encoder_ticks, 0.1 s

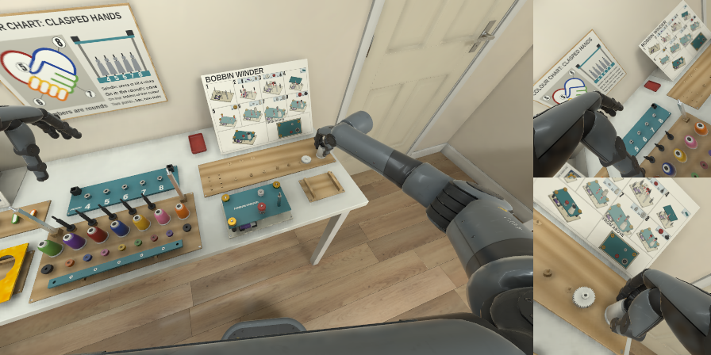R joints 44 43 -50 65 54 -41 15, 723 -280 36, 0 0 -100, 97 24 0, 29, tips 17 24 123, 26 70 125, 6 70 125, -14 43 56. L joints 3 58 22 131 59 -95 24, 480 400 324, 0 1 -100, -100 -1 0, 96, tips 17 13 122, 29 -106 123, 6 -107 125, -18 -107 121. Torso joints 704. Base. Head -5 52. Camera 125 -6 646, 61 -5 -79, -9 -100 0
2549,2539,1479,2789,2662,1577,2217,29,17,24,123,26,70,125,6,70,125,-14,43,56,2077,2702,2301,3534,2714,962,2319,96,17,13,122,29,-106,123,6,-107,125,-18,-107,121,704,0,0,2048,1992,2639

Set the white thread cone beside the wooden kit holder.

2549,2538,1479,2789,2662,1577,2217,37,17,19,123,27,75,125,6,76,125,-14,42,58,2077,2702,2301,3534,2714,962,2319,96,17,13,122,29,-106,123,6,-107,125,-18,-107,121,704,0,0,2048,1990,2638
